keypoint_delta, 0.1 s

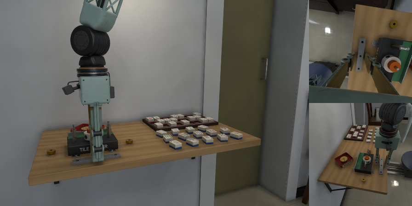R -185 281 683, 0 100 0, -36 0 93, 38. Camera 312, 0 18 98, 100 0 0

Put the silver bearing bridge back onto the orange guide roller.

R500503500500501500500501500
